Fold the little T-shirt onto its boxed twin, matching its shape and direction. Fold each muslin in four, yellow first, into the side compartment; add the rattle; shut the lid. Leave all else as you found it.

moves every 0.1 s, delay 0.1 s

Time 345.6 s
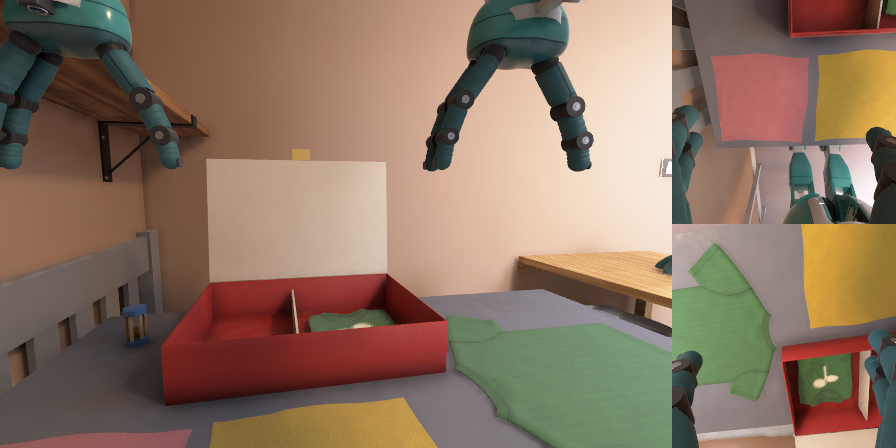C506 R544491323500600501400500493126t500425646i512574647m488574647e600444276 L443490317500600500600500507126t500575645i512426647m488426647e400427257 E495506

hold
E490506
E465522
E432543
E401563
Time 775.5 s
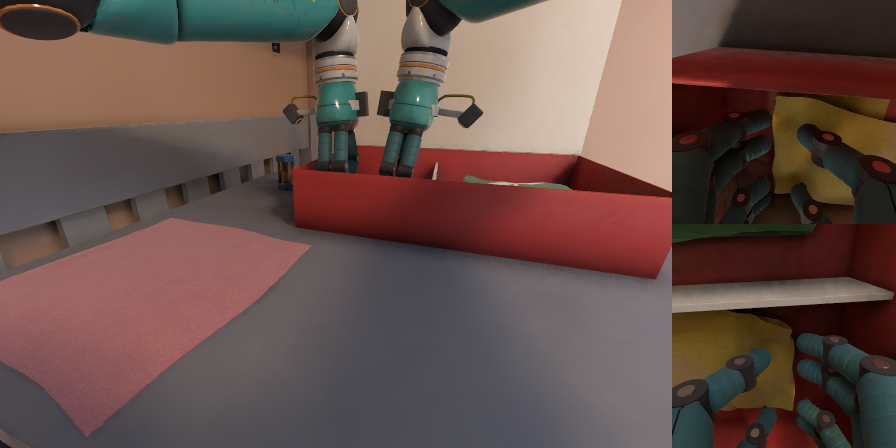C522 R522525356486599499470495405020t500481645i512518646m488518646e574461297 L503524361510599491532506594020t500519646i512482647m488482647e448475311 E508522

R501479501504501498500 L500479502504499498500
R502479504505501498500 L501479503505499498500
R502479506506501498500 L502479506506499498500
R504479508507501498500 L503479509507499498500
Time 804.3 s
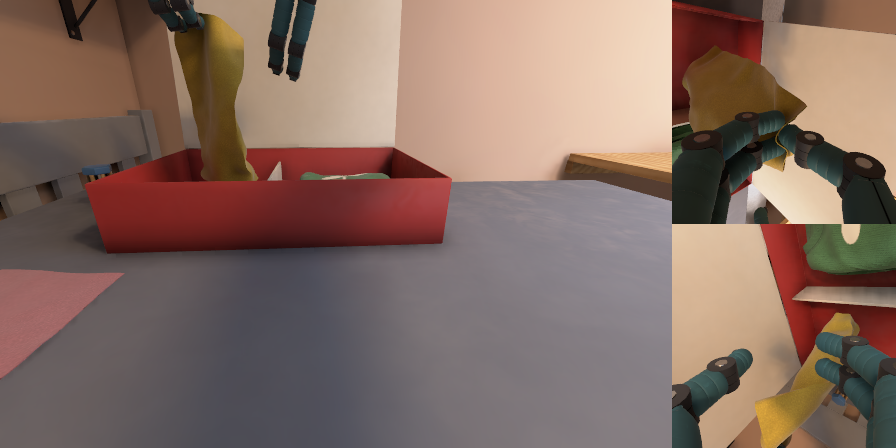C522 R486485366472571565484563424049t500466646i512533646m488533646e567442292 L450473368503571571487430570000t500505643i512492645m488495645e389461293 E508522

R508500500500501500500 L508500502500501500500 B500501505
R511500501500502500500 L511500503501502499500 B500502508
R515500501500502499500 L515500503500502499500 B499503511
R518500501500503499500 L519501503500503500500 B499504513
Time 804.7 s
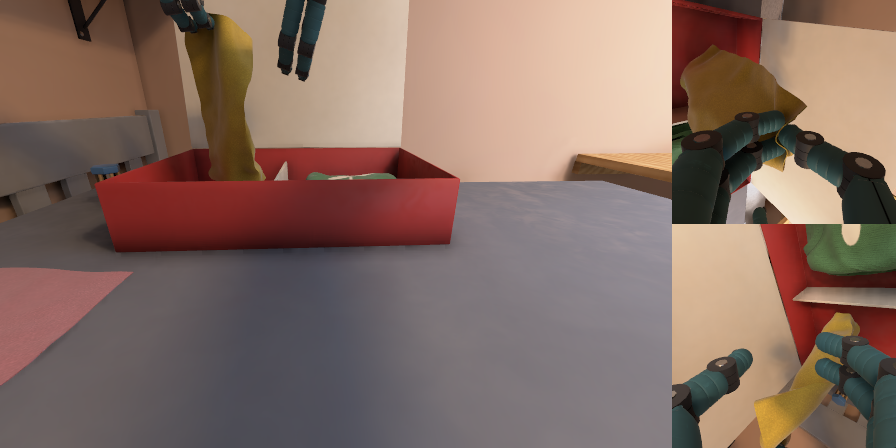C522 R489485366473571565484563424049t500466646i512533646m488533646e569441292 L453473368504571571487430570000t500505643i512492645m488495645e390462294 E508522

R521500500500503500500 L522500504500503500500 B499504516
R525500500500504500500 L525500505500503500500 B500505518
R527500500500504500500 L528500505500504500500 B500505519
R528500500500504500500e520497493 L529501504500505500500 B499506520
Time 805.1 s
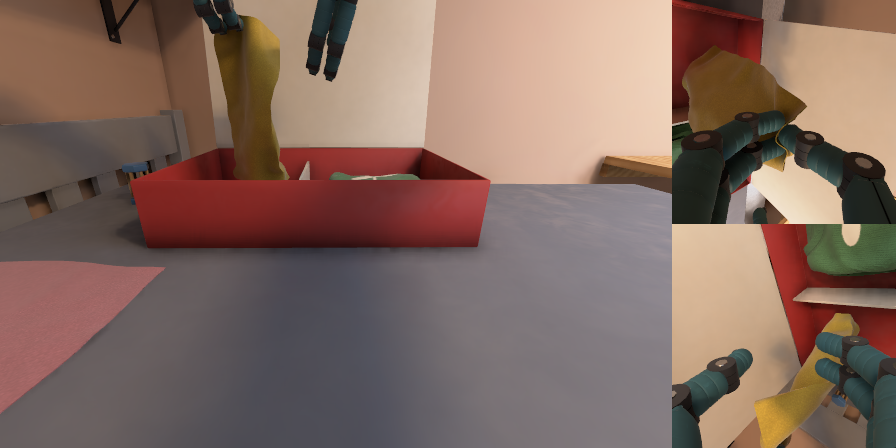C522 R498482367477571567480563425049t500466646i512533646m488533646e576438291 L463470371507571570490430571000t500505643i512492645m488495645e397460300 E508522

R531500499500504500500e523496491 L531500503501505500500 B499506522
R531499497500504500500e521495491 L532499503501504500500 B499506523
R531499497500505500500e522497490 L533498503500504500500 B499506523
R533502498500505500500e522499490 L534502503500505500500 B499507523
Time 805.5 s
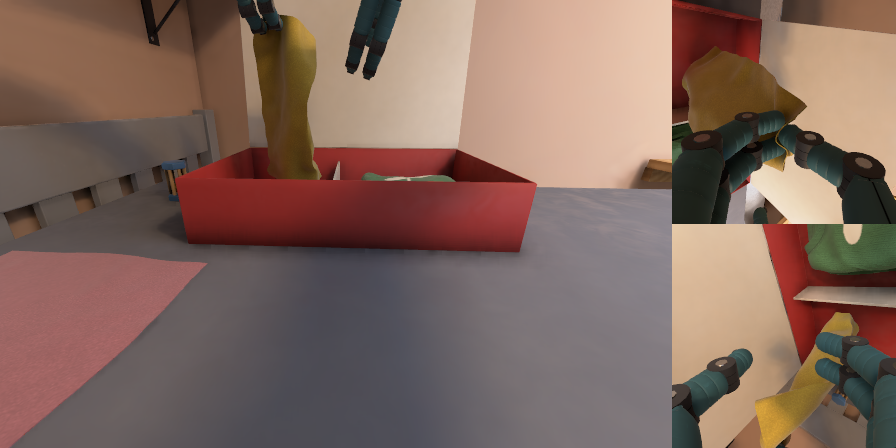C521 R510482366480571568476563427049t500466646i512533646m488533646e585437288 L475470372511570570494430571000t500505643i512492645m488495645e407460304 E508522

R532501497500505500500 L533501502500505500500 B499507523
R530498496500504500500 L531499501500504500500 B499506522
R529501495500504500500 L530501500500504500500 B499506521
R529500496500504500500 L530500500501504500500 B499506520
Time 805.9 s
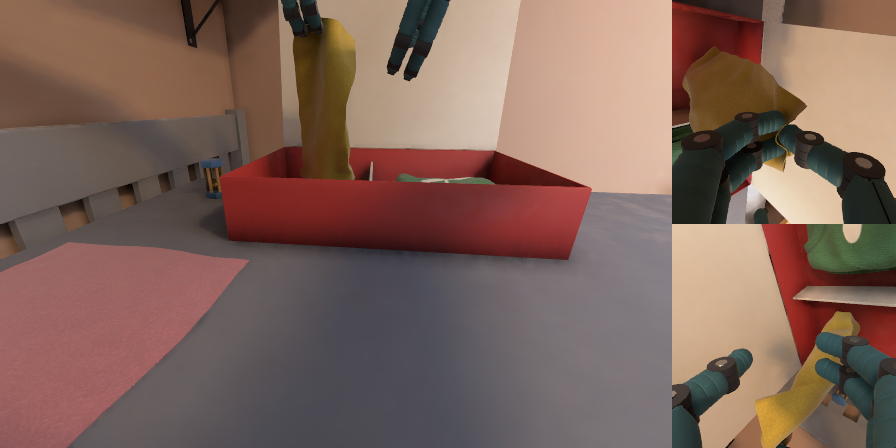C522 R525484365485571569470564429049t500466646i512533646m488533646e595439283 L491472373516571569500430571000t500505643i512492645m488495645e417462308 E508522

R525500496500504499500 L527500500500504500500 B499505519
R521499496500503499500 L522500500500503499500 B499504517
R520500497500503500500 L520500499500503499500 B499504514
R517500497 L518500499500503500500 B500503511
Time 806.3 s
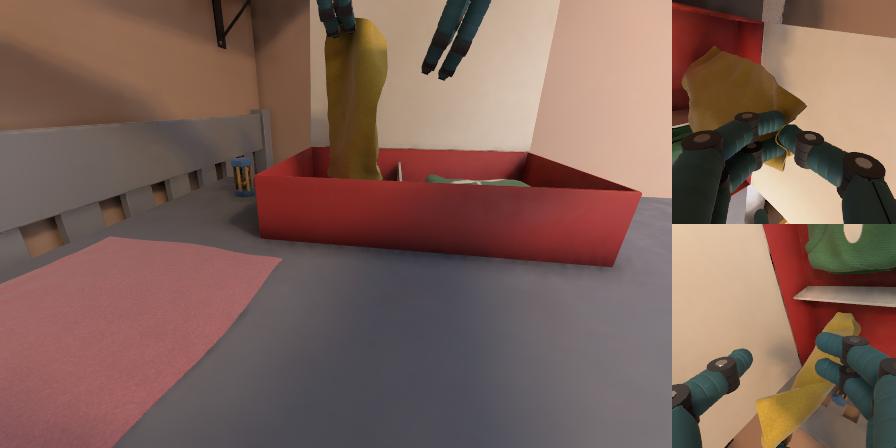C522 R537483361490571570466564431049t500466646i512533646m488533646e603438276 L503471371521570568504430571000t500505643i512492645m488495645e426461309 E508522

R513500497500502500500 L514500499 B500503509
R508500498 L509500500500501500500 B500502507
R504500499500501500500 L505500500 B500501504
hold
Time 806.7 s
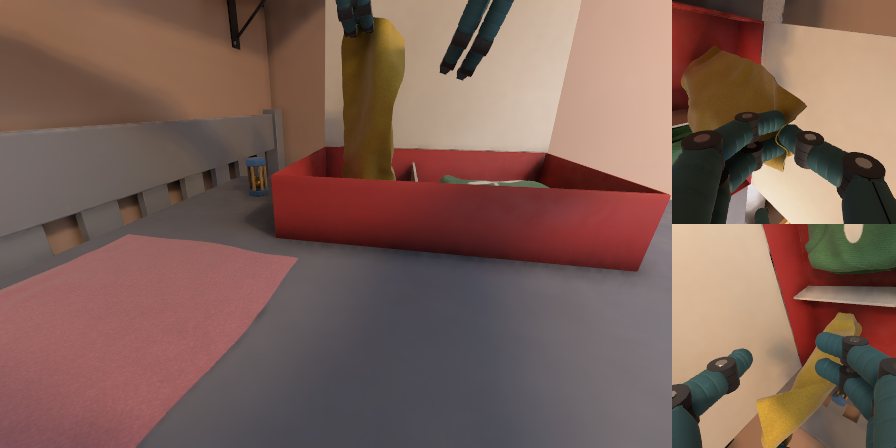C522 R541482361491571570465564432049t500466646i512533646m488533646e605437275 L507470372523571567506430571000t500505643i512492645m488495645e430460311 E508522

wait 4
L500500500
hold
hold
R501500502499499500500t500496500i500504500m500504500
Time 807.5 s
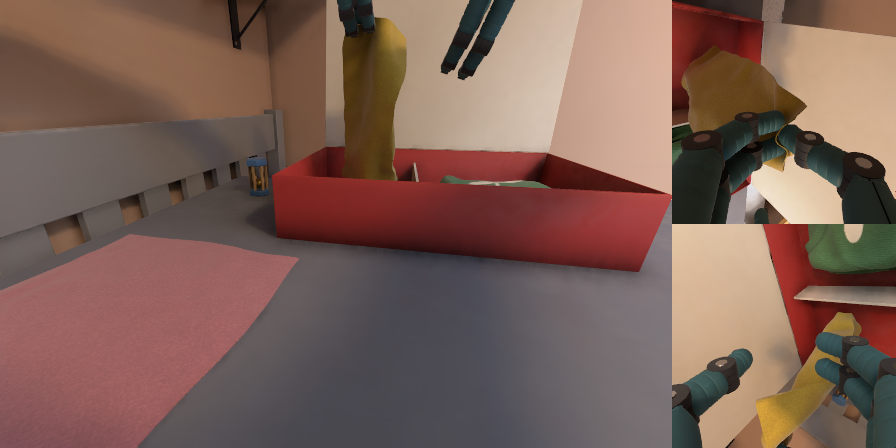C522 R541480362491571570465564432049t500466646i512533646m488533646e605435276 L507468373522571567505430571000t500505643i512492645m488495645e430458311 E508522

R501500505497497500500t500487500i500513500m500513500
R502500507496496500500i500513500m500513500
R502500508496496501500
R501500509495496501500
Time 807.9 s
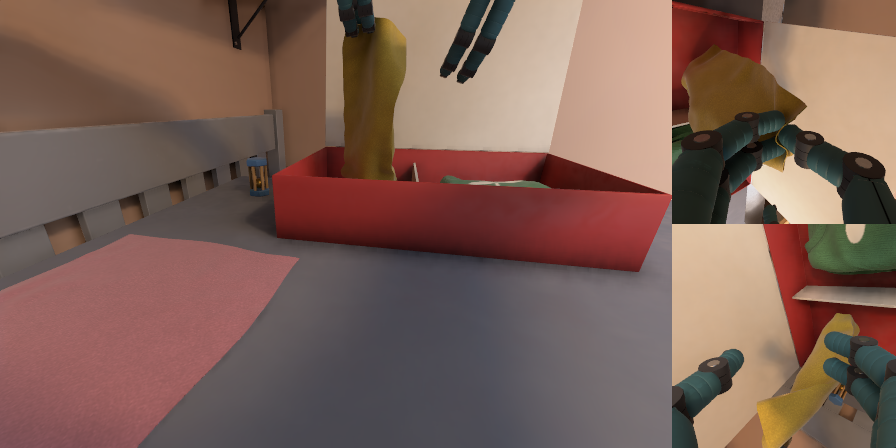C522 R541480364488573567467561428071t500455646i512543647m488543647e604436276 L507468373522571567505430571000t500505643i512492645m488495645e430458311 E508522

R500500509495495500500
R499500509494495500500t500499500
R498500509494494500500
R497500509494494501500
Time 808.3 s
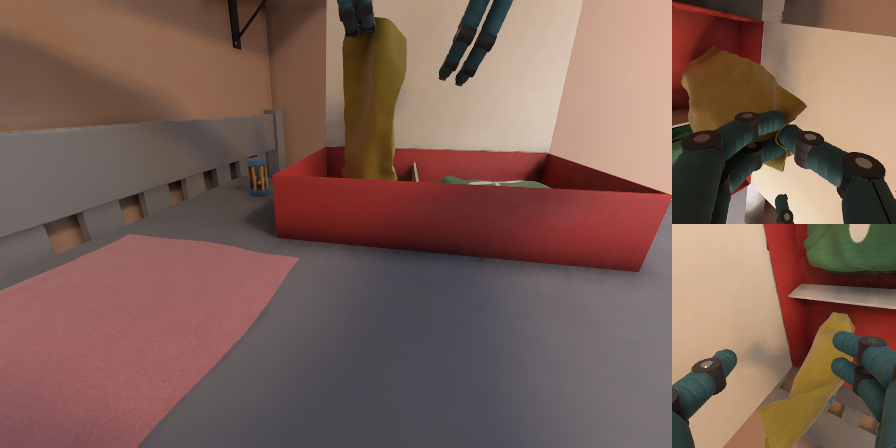C522 R541480368483579559473554421075t500453646i512546646m488546646e601437279 L507468373522571567505430571000t500505643i512492645m488495645e430458311 E508522

R497501509494494501500
R495501507493494501500
R493500506493494500500
R489500507495494501500
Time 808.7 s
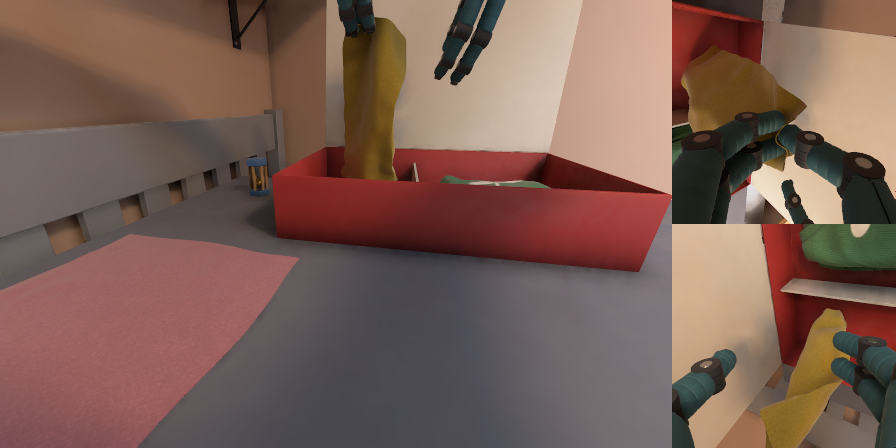C522 R539481371477584549480546413076t500453646i512546646m488546646e596439283 L507468373522571567506430571000t500505643i512492645m488495645e430458311 E508522

R485501507496494501500
R481501507496495500500
R478500508497495500500
R479500507
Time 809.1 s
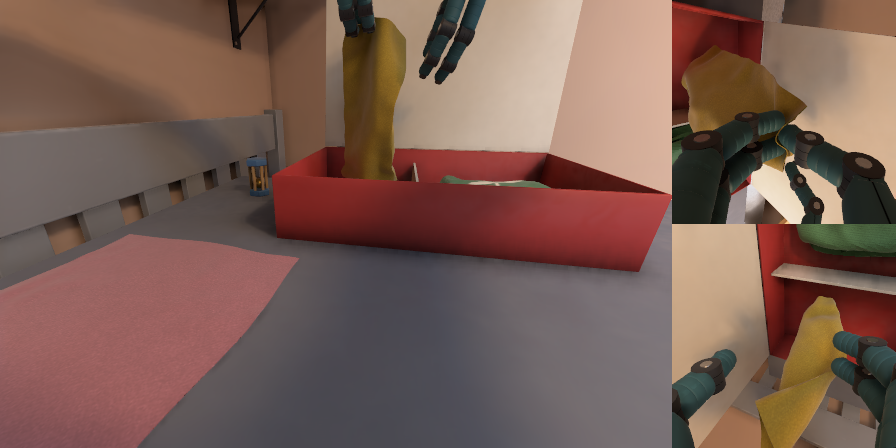C522 R531481374473587541488539409076t500453646i512546646m488546646e587440288 L507468373522571567505430571000t500505643i512492645m488495645e430458311 E508522

R482500505
R485499502
R488499501
R493500501
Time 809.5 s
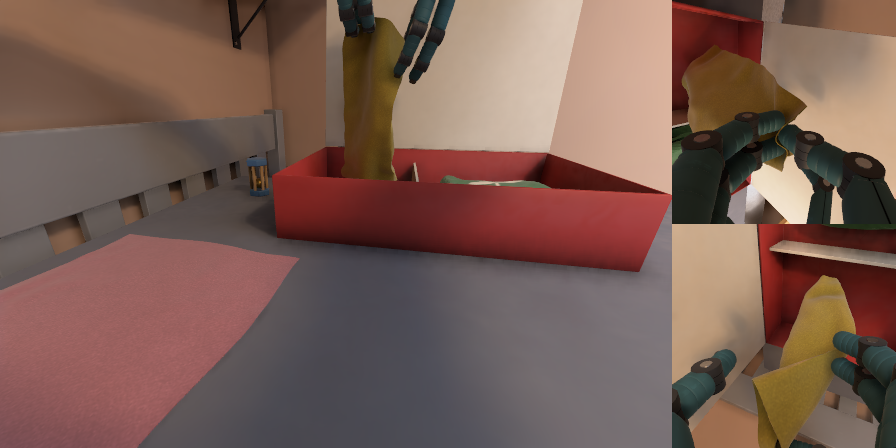C522 R525481376473587541488539409076t500453646i512546646m488546646e581440290 L507468373522571567505430571000t500505643i512492645m488495645e430458311 E508522

hold
R500500500
hold
hold
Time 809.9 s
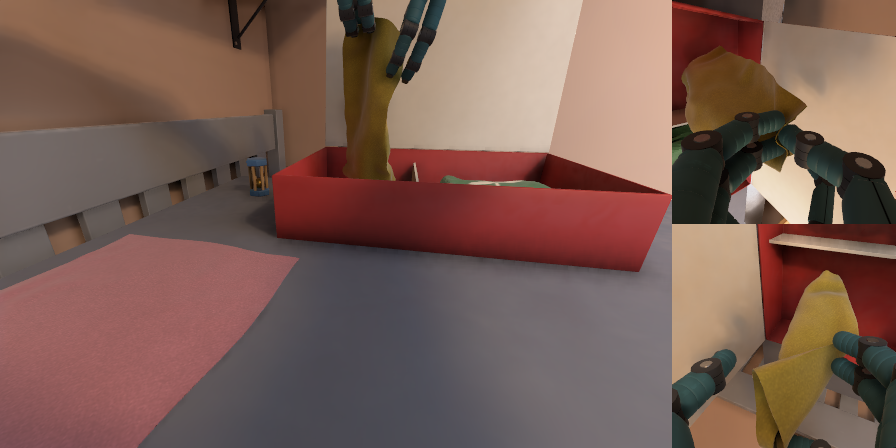C522 R523481376473587541488539409076t500453646i512546646m488546646e580440291 L507468373522571567505430571000t500505643i512492645m488495645e430458311 E508522

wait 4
R496502499499501501500t500502500i500498500m500498500
R492504497t500507500i500494500m500494500
R491505496500501501500t500503500i500497500m500497500
R493504496t500511499i500491500m500491500
